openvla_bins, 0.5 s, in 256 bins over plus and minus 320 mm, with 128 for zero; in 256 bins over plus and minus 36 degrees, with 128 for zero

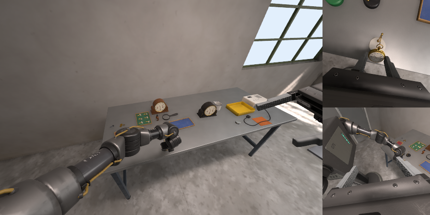R 285 32 261, -85 37 37, 10 -58 81, 110. L 42 298 807, -14 50 86, 95 -18 25, 47. Base. Camera 789, 0 -80 -60

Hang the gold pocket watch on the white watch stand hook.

128 128 128 128 128 128 255 127 129 133 150 125 133 92 128 128 128
